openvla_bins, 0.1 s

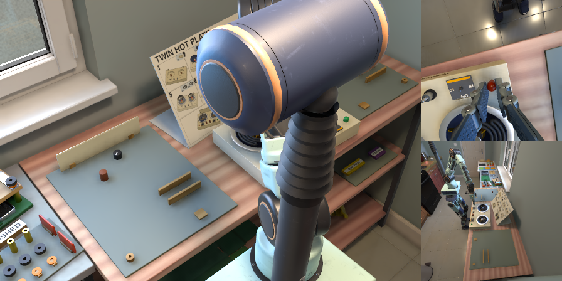R 169 38 1428, 1 75 67, -77 43 -47, 16. Base. Camera 1085, -1 -75 -67

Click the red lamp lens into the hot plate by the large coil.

128 130 129 129 129 127 1 128 128 128
